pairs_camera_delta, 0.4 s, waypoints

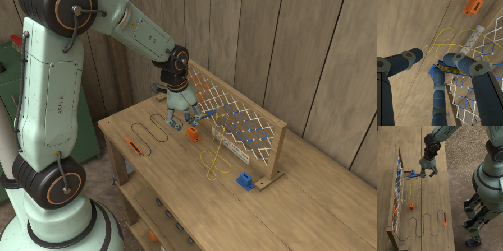R -1 -16 1066, 18 64 74, 82 -52 25, 30, tips 0 -36 147, 14 6 148, -16 7 148. Base. Camera 1742, -1 -74 -68

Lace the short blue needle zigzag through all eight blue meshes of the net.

position x=-77 y=-25 z=-109 rotation rx=-1.9 ry=-0.3 rz=+4.5 grip=-15 index index_x=-7 index_y=-1 index_z=-2 middle middle_x=+6 middle_y=-1 middle_z=-2 | base forward=+0 left=+0 turn_left=+0.0
